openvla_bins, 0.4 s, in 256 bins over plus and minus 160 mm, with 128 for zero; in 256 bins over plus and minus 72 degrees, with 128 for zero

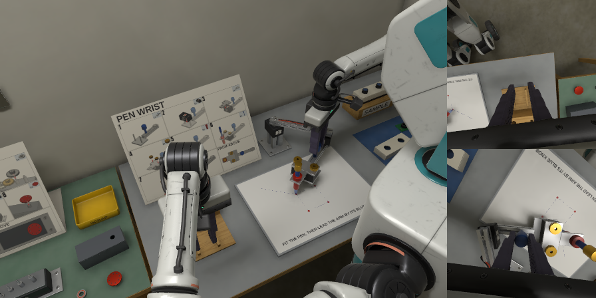R 288 -9 1058, 8 69 72, -62 60 -51, 27. L -43 199 749, 8 70 71, -90 35 -24, 28. Base. Camera 888, -8 -69 -71

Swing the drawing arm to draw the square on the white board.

128 128 128 128 128 128 102 128 128 128 128 128 128 57 128 128 128
